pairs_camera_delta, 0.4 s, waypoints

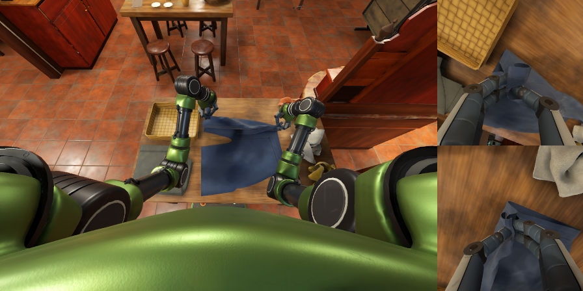R 337 -115 815, 0 41 91, 50 79 -35, 0, tips 0 -5 145, 12 11 146, -12 11 146. L -50 -159 758, 0 40 91, 90 -40 18, 0, tips 0 7 144, 12 -7 146, -12 -6 146. Base. Head 0 66. Camera 1608, 0 -41 -91

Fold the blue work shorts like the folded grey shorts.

R: position x=+0 y=+34 z=-21 rotation rx=-0.1 ry=+0.0 rz=-0.2 thumb thumb_x=+0 thumb_y=+32 thumb_z=-23 index index_x=+0 index_y=-26 index_z=-13 middle middle_x=+0 middle_y=-25 middle_z=-13 | L: position x=+1 y=+64 z=-37 rotation rx=-0.6 ry=+2.8 rz=+6.5 thumb thumb_x=+0 thumb_y=-31 thumb_z=-21 index index_x=+0 index_y=+26 index_z=-15 middle middle_x=+0 middle_y=+24 middle_z=-13 | base forward=+0 left=+0 turn_left=+0.0 | head pan=+0.1 tilt=+0.0
